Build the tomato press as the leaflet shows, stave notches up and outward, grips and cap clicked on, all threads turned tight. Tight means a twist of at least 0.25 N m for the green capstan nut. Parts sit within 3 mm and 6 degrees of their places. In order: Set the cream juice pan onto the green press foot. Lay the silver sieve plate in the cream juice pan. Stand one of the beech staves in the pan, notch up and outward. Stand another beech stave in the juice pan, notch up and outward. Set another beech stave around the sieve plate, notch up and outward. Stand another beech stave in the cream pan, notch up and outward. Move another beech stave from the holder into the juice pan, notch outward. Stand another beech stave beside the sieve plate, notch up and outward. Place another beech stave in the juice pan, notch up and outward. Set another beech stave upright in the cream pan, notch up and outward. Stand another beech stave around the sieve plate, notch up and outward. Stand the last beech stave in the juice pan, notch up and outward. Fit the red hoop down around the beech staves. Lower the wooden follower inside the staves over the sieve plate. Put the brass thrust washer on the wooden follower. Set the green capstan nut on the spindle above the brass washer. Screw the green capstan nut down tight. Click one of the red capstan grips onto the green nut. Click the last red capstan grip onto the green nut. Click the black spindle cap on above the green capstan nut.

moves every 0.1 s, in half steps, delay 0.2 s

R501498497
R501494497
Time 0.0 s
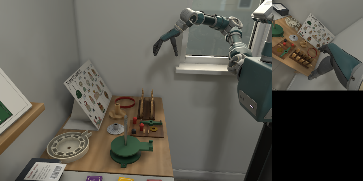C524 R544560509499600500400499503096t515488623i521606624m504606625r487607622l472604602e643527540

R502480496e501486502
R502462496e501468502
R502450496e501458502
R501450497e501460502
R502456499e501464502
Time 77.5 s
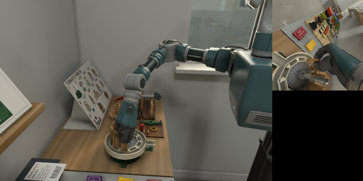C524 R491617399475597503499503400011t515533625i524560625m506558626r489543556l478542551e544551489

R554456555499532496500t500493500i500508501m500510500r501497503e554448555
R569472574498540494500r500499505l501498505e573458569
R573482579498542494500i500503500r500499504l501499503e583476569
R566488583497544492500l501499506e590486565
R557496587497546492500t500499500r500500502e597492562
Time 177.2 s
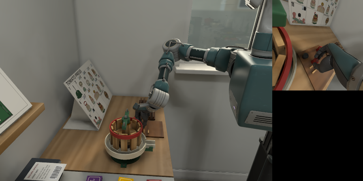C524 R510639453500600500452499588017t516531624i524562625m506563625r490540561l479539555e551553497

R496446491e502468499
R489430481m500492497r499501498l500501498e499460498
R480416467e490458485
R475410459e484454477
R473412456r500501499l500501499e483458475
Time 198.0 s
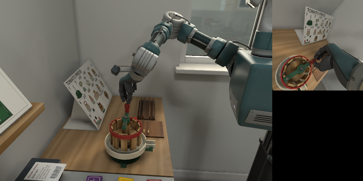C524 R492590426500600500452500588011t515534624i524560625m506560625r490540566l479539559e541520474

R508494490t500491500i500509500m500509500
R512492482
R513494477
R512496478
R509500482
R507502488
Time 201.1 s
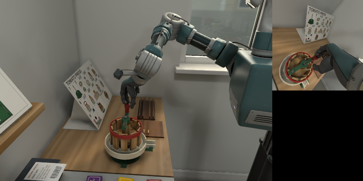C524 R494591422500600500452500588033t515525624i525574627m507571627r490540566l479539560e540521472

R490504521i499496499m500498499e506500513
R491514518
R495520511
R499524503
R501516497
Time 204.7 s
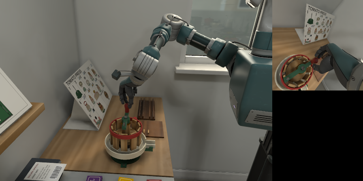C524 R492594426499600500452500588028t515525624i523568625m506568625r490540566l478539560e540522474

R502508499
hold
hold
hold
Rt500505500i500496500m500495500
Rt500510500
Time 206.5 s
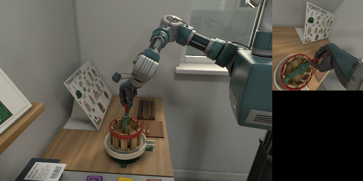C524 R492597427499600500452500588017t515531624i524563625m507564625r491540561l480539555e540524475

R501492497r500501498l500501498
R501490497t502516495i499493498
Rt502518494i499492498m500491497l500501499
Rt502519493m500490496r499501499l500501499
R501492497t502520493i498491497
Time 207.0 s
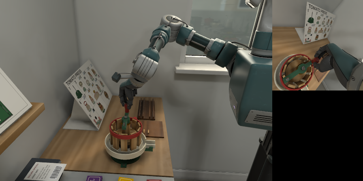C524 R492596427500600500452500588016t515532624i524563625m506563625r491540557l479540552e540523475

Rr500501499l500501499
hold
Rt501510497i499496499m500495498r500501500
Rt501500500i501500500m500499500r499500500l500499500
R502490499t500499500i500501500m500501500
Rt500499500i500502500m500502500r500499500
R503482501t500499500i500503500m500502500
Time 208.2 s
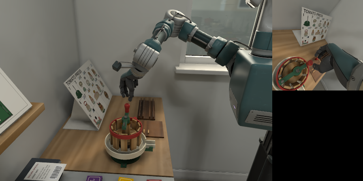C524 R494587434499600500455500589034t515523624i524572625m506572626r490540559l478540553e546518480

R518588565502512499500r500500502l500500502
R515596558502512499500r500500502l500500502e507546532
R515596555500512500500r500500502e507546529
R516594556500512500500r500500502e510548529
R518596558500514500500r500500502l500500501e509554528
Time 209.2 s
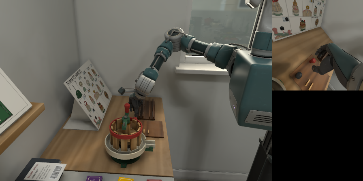C524 R501632467499600500476500597041t515519624i524575625m506575626r490540566l479539559e553543498

hold
hold
hold
hold
R502514499t500503500i500498500m501496499
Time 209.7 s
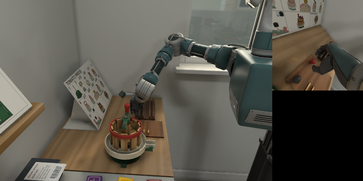C524 R501634468499600500476500597041t515519624i524575625m506575626r490540566l479539559e554546499

R502528499t500508500i500492500m501491499
R501534497t500512500i500488500m500488500
R502526496t500511500i500489500m500490500
R503514498t500504499i500498499m500498499r500500499
Rt501508498i499498499m500497498r500500498l500500498
Rt501513495i499495498m499495497r500500497
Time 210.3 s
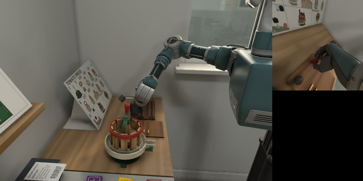C524 R501640468499600500476500597019t515530625i524563626m506564626r490540566l479539559e553550499

Rt501512496r500500497l500500497
Rt501511497i499493498m500493498r500500497
R501496497r500500497l501501498
R501482497r500500497l501501498
R501466494i499495499m500494498r500500497l500501498
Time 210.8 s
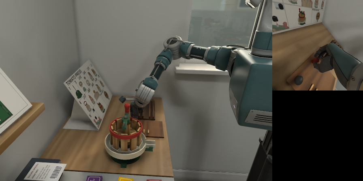C524 R501640468499600500476500597017t515532623i524563625m506563625r490540562l479540556e553550499

R503442483500494500500e507464503
R506426467500488500500r500501497l500500498e504454499
R509414448500482500500e501450494
R512414436500478500500t500511497l500501498e498450489
R515416432502474499500
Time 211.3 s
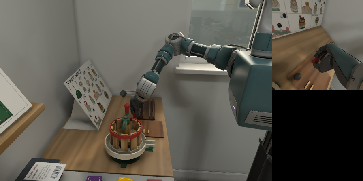C524 R502627464499600500471500596017t515532624i524563625m506563625r490540558l479541553e554541499

R513414433502474499500r499501499l500501499
R513414433500474500500
R512416432499474498500
R511418430499474498500r500502499e495450475
R506422426500474500500
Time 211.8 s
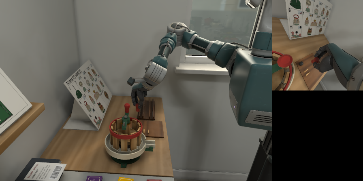C524 R505605447499600500450499586017t515532624i524563625m506563625r490541556l478542551e553529494

R496434416500472500500
R483452407500470500500
R467474404500472500500e461484439
R457494404500472500500e457494433
R451508403500474500500
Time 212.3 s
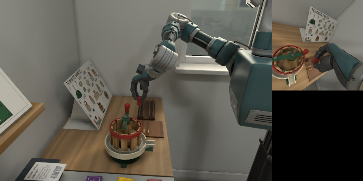C524 R504588426499600500430499571017t515532624i524563625m506563625r490543555l478542551e546520482

R452512407500474500500
R458512420500478500500
R466510436498484501500
R481506462498490501500
hold
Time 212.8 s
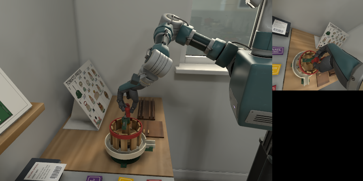C524 R492590404500600501416500554017t515532624i524563625m506563625r490543555l478542551e536523466

hold
hold
hold
R502508499501500504500
R504514499502500506500e499498496
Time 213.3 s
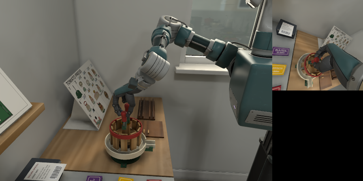C524 R490591401500600500414500552017t515532624i524563625m506563625r490543555l478542551e536524465

R504516499
R503514498
R503520498
R503520498501500502500
R501512497
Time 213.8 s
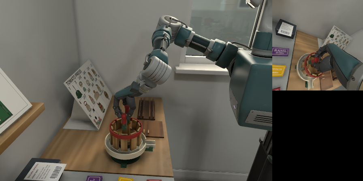C524 R490594401497600501415497552017t515532624i524563625m506563625r490543555l478542551e535524465

R501504497
hold
hold
Rt500505499i500497499m500497499
R502500499t500501500i500500501m500499500
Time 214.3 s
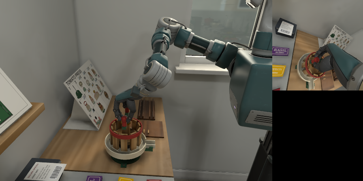C524 R490596401496600501415496552017t515531624i524563625m506563625r490543555l478542551e535525464

R502498499t500499500i500501500m500501500
R503496498t500499500i500502500m500502500
R502480496498500497500t500498500i500502500m500503500
R504466492498500494500t500498500i500503500m500503500
R514466488t500497500m500503500
R523478484t500497500i500502500r500499502l500500503
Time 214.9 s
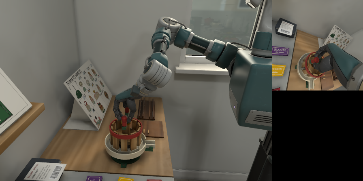C524 R490594401498600500415498552022t515529624i524566625m506566625r490543555l478542551e535524465

R523490484t500497500i500502500r500498506l501498505
R517502489m500501500r500499504l501497504
R508520494r500499506l501498504
R503532498r500499505l500499504
R501526497r500499505l500500503
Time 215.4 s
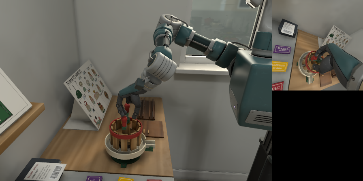C524 R495591398499600500414499552029t515525624i524569625m506569625r490541560l479540556e535523463

R503522498r500500502
R503504498499500496500i500502501e502496499
R502486499m500502501
R491484504i500502501m500502501
R481490511
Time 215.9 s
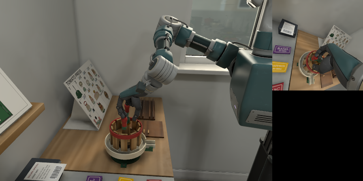C524 R495592398498600501415498552029t515525624i524568625m506569625r490540566l479539559e535522463

R482506512m500500501
R485518510i500499500m500499500
R492524503
R499526498
R502516496
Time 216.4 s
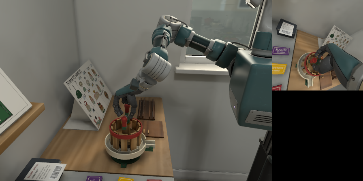C524 R490593401499600500415499552030t515525624i524569626m506569626r490540566l479539559e535524465

hold
R502500499
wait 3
R501502497t500505500i500494500m500495500
Rt500510500
R502504496t500506501i500494500m500495500
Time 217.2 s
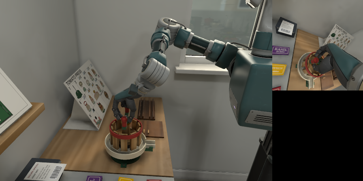C524 R490596401499600500415499552029t515525624i524569626m506569625r490540566l479539559e535526465

Rt500501500i500495500m500495500
R502502499t501503499i500497499m500498499
Rt501511497i499494498m500495498r500500499l500500499
R503498498t502519494i498492497m500492496r500500497l501500497
R503494498t502521493i498490497m500491496
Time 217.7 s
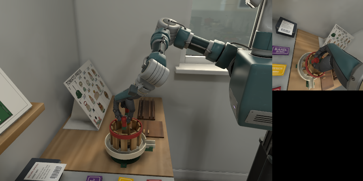C524 R490596401499600500415499552018t515530624i524562626m506564625r490540565l478539559e535526465

R502492499i498489496m499490496r500500497l501501497
R502490499r500500497
Rl500500498
Rt502520493r500500497l500500498
hold
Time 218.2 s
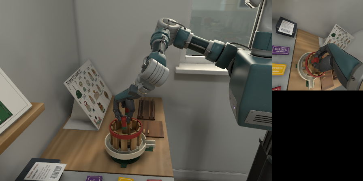C524 R490596401500600500414500552016t515532624i524562625m506563625r490540561l479540555e535526465

Ri498490497r500501497l500501498
Rt502515495i498492498m500493497
R502492499t500505499i499497499m500498499r500500501l501500500
R502490499t500499500i500500499m500501500l500499501
Rt500499500i500501500m500501500
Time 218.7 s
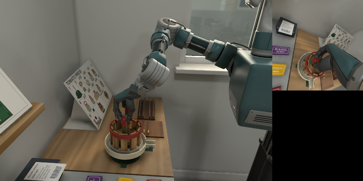C524 R490596401499600500414499552017t515531624i524562626m506563625r490541558l479541552e535526465

R502492499t500499500i500502500m500502500
R503474505t500498500i500503500m500503500e510482508
R506452520t500494500i500506500m500506500r500500501l500500501
R514454553t500489500i500510500m500510500r500500503l500500502
R521472585m500507500r500500504
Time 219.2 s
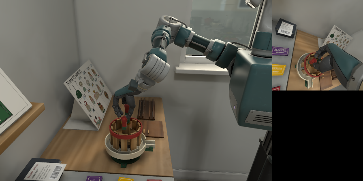C524 R490589403499600500415499552024t514528625i524566625m506568625r490540559l478540554e537522467

R524484604r500500504l500500502e555494593
R526490606e563496590
R524508600m501500500r500500502l500500502
R522532589r500500502
R515564569l501500502
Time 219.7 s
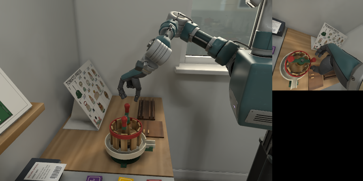C524 R496586428499600500415499552041t514519624i524574625m506575625r490540564l478540557e552521489

R512588547l501499502e516550538
R508602530e502550521
R507604522e496556515
R508606519e493560512
R506606520e494560509
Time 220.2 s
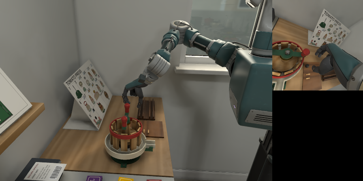C524 R499608441499600500414499552041t514518624i524574625m507575625r491540566l479539559e556533499

R507606522e497558509
R506602520e497558507
R506586516e499552503
R505566511e498540501
R503534505
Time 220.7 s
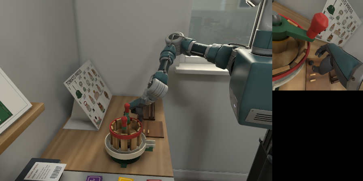C524 R500634447499600500415499552041t514518624i524574625m507575625r491540566l479539559e554548500

hold
hold
hold
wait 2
R501512497t501506500i500494500m500494500
R501524497t501512500i500488500m500488500
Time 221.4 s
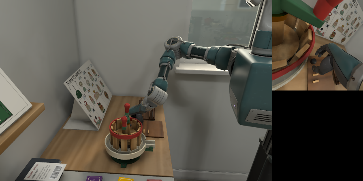C524 R500639448499600500415499552041t514518624i524574625m507575625r491540566l479539559e554551500

R502528496t500512500i499488500m500488500
R501520497t500502499i499498499m500498499
R502512499t500507498i499497499m499497498r500500499l500501499
Rt501513496i499494498m499494497r500500497l500500498
Rt501515496i499492498m500492498l501500497
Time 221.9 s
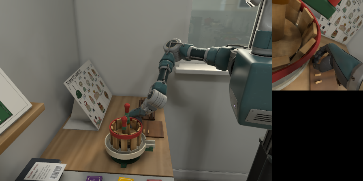C524 R500644448499600500415499552021t515528624i523564625m507564625r491540566l479539559e553555499

Rt501509498i500495499m500495499r500500497l501501497
Rr499500497l501501497
R502496496
R501484497r500500497l500500498
R501466497
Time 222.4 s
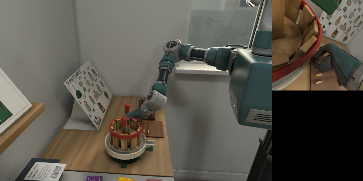C524 R500644448499600500415499552017t515530624i524563625m506563625r490540561l479540555e553555499

R498440494500496500500r500501497l500500498
R499418488500490500500e513446508
R497402485500484500500e517434508
R498396482500480500500r500501498l500501499e524432510
R497394481500480500500e527436511
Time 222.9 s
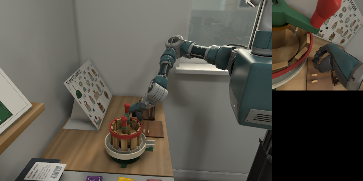C524 R500631446499600500412499548017t515531624i524563625m506563625r490541558l479540552e556544501

R497396481502480499500e527436508
R497396481502480499500r499501499l500501499e528442505
R495394479499480498500e529446504
R493398471499480498500e522452500
R489408459500478500500e508456487
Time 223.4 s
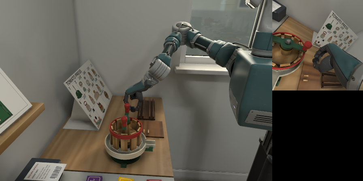C524 R499603442499600501405499531017t515531624i524563625m506563625r490542556l478542551e563528503

R484434434500476500500e483464471
R478462414500476500500e458476456
R474496401500478500500e440496447
R477522405500480500500e439508445
R485544431500486500500r500501500e449520457
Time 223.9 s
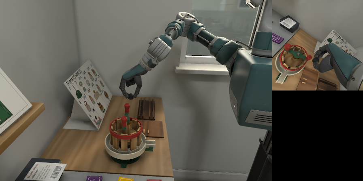C524 R494586427500600500401499512017t515531624i524563625m506563625r490542556l478542551e556520494

R494552458498492501500e466526475
R500536483e483522492
Rt500509498
R502500496
hold
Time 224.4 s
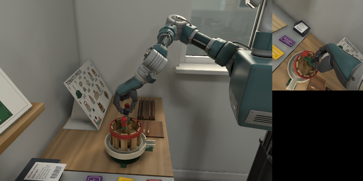C524 R491595414500600500400500503017t515531624i524563625m506563625r490543556l478542551e548524487

R501502497
R502508499503500501500
R502516499
R503520498
R502520499
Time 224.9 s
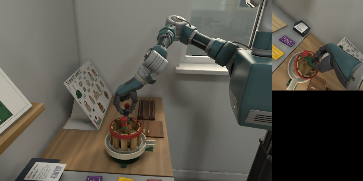C524 R491596414499600501400499503017t515531624i524562625m506563625r490543556l478542551e548525487

R502514499
Ri499495498
hold
Rt501511497i498494498m500494498
Rt501509497i499495499m500496498
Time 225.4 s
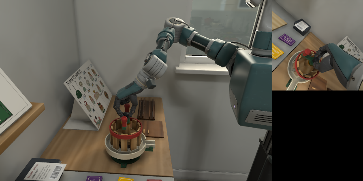C524 R491600414499600501400499503017t515531624i524562625m506563625r490543556l478542551e547527487

Rt500503500i500498500m500499500
R502500496t500499500i501500500m500501500
R502498496t500499500i500501500m500501500
R503496498t500498500i500502500m500502500
R505482497t500498500i500503500m500503500
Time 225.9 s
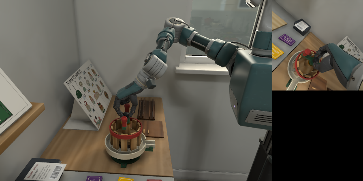C524 R491600414499600501400499503020t515529624i524564625m506564625r490543556l478542551e547527487

R508470497498500501500t500496500i500504500m500504500
R519468497t500497500r500499501l500499501
R528478498r500499502l501497503
R527490497t500499500i500501500r500498506l500499504e509488503
R517504496r500499504l500499503
